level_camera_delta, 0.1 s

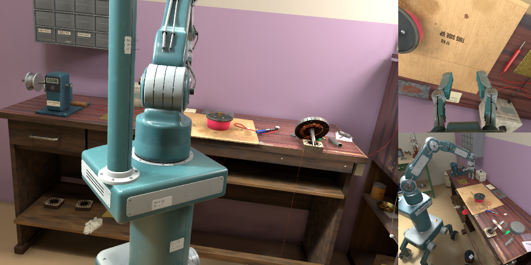R -48 244 1432, -1 100 0, -97 0 -26, 33. Base. Camera 435, 3 31 95, 100 -9 0

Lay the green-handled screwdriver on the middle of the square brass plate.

R500500500500500500500 B476455540
